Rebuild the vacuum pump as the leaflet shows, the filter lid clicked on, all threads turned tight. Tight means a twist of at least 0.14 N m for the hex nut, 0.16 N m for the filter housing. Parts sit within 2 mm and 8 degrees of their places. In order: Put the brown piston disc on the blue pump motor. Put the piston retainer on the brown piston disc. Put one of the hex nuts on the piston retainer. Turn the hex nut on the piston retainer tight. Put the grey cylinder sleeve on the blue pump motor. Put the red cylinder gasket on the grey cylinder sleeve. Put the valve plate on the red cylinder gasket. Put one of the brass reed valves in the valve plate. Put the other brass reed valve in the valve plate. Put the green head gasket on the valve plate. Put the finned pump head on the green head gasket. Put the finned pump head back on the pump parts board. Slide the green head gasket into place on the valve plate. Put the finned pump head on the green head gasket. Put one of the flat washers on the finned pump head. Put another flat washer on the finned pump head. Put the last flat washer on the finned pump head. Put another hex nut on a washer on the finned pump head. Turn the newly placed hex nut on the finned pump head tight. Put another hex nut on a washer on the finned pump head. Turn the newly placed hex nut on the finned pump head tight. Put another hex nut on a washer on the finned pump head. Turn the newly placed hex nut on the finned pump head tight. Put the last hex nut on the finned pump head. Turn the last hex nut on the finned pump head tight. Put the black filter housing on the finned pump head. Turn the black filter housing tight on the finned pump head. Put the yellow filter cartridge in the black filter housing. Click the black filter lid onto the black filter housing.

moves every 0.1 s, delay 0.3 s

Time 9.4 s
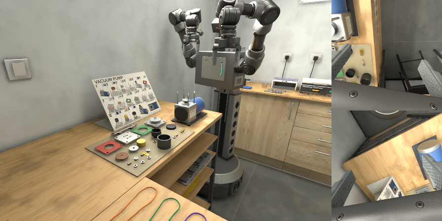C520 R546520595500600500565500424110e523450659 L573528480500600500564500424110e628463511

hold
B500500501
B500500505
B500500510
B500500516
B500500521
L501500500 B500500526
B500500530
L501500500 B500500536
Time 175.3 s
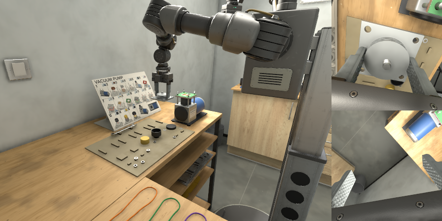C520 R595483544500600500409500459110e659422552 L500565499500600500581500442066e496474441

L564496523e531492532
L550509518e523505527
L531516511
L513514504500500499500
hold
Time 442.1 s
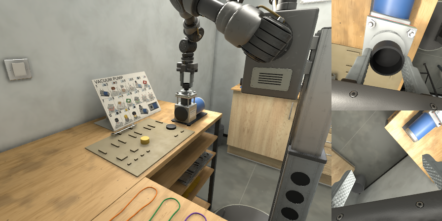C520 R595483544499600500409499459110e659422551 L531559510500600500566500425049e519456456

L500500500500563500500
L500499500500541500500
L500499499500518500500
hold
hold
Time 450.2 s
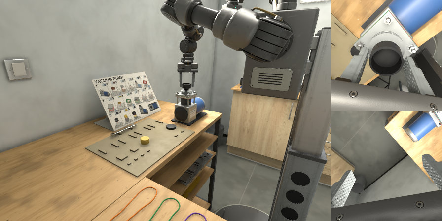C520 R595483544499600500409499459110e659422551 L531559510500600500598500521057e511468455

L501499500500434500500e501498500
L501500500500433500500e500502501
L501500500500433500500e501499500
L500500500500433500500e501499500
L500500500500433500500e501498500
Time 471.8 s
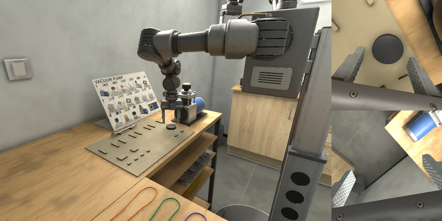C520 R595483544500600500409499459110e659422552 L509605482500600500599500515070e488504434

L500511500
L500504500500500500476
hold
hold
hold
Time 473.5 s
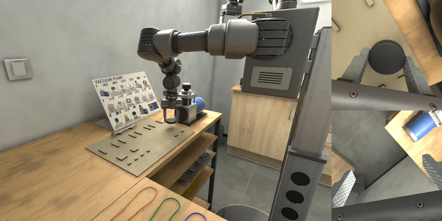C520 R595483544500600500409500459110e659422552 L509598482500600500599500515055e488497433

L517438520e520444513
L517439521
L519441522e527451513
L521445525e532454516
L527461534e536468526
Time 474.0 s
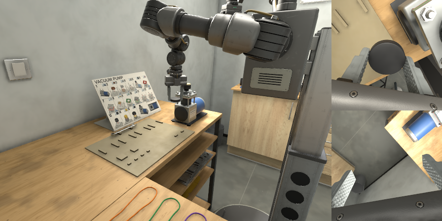C520 R595483544499600500409499459110e659422551 L516568491500600500599500515055e495473439

L532481539
L527502533
L516513521500500500500
L506513509
hold
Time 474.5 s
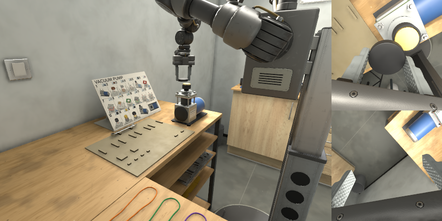C520 R595483544499600500409500459110e659422551 L528549506500600499599500515055e511461451

hold
L500500499
hold
hold
hold
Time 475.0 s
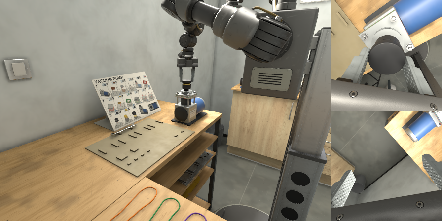C520 R595483544500600500409500459110e659422551 L531553509500600499599500515055e512463454

L499500500
hold
L500500500
hold
hold
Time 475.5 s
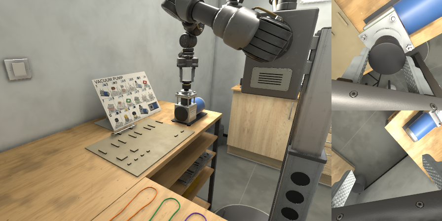C520 R595483544500600500409499459110e659422551 L531553510500600499599500515055e512463454

hold
L500500500498500500500
L500501501493500499500
L501502501492500499500
L501504502
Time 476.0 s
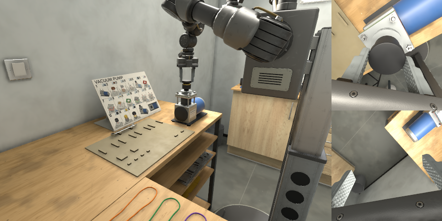C520 R595483544499600500409499459110e659422551 L531553510500600499599500515055e513463455

L501505501
L499506499
L499505497
L500503497
L501501497502500500500
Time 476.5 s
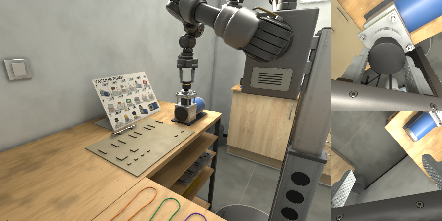C520 R595483544499600500409499459110e659422551 L531554511501600491599501515055e517465459

L501501499505500501500
L500501499507500501500
L500501500
L500501500
L500501500501500500500
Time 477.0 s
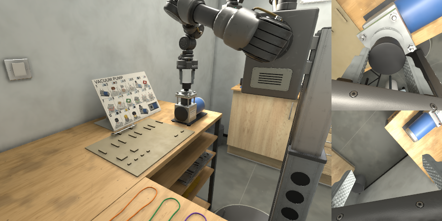C520 R595483544499600500409499459110e659422551 L531556510500600496599501515055e513465456

hold
hold
hold
L500502500
L500504500
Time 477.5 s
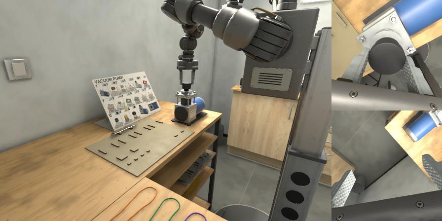C520 R595483544499600500409499459110e659422551 L531556510500600499599500515055e512466455

L500506500
L500507500
L500509500
L500510500
L500512500
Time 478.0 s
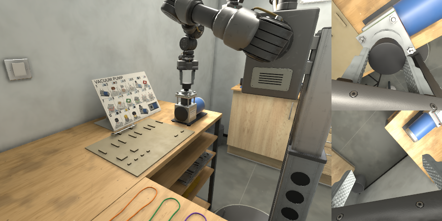C520 R595483544499600500409499459110e659422552 L531556510500600500599500515055e512466455

L500513500
L500513500
hold
hold
hold
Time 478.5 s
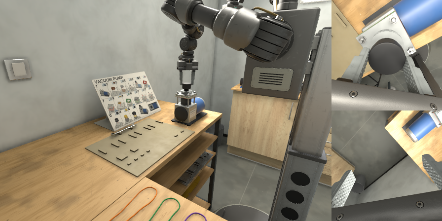C520 R596483543499600500409499459110e659422552 L531557510499600500599501515055e512466455

L500508500
L500503500
L500501500
L500499500
L500498500
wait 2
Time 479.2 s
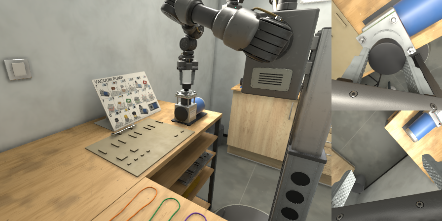C520 R595483544499600500409499459110e659422551 L531557510500600500599500515055e512466455

L500500500
hold
hold
hold
L500500500500500500510
L500500500500500500509
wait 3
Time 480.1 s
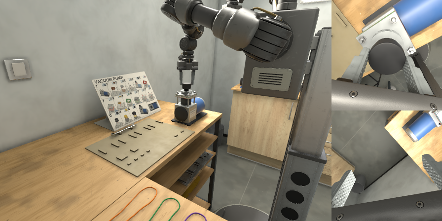C520 R595483544499600500409499459110e659422551 L531557510500600500599500515064e512466455

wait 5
L500500499
L500500498
hold
hold
hold
L500484500500500500540
L500468500500500500540
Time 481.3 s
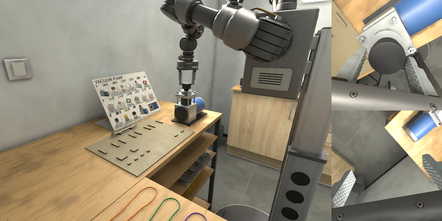C520 R595483544499600500409499459110e659422551 L531557509500600500599500515064e511466455

L500450500500500500540e513464490
L501442499500500500540e520455487
L501445500500500500527e521459488
R501500499 L501458500
L500477500
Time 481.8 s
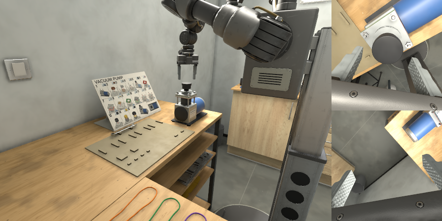C520 R595483544500600500409500459110e659422551 L531543510500600500599500515090e516454451

L499491500
hold
hold
hold
hold
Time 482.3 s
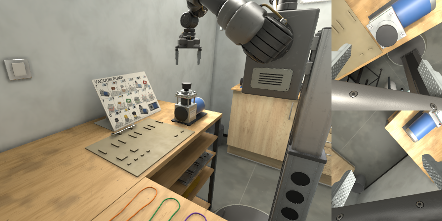C520 R595483544499600500409499459110e659422551 L531528510500600500599500515110e520446449

hold
hold
hold
hold
hold
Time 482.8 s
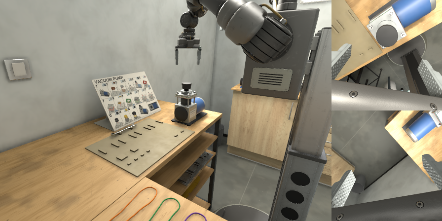C520 R595483544499600500409499459110e659422551 L531528510500600500599500515110e520446449

hold
hold
hold
hold
hold
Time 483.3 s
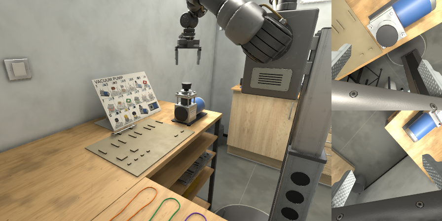C520 R595483544499600500409499459110e659422551 L531529510500600499599500515110e520446449

hold
hold
hold
hold
hold
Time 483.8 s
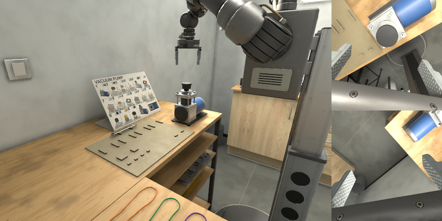C520 R595483544499600500409499459110e659422551 L531529510500600499599500515110e520446449

done
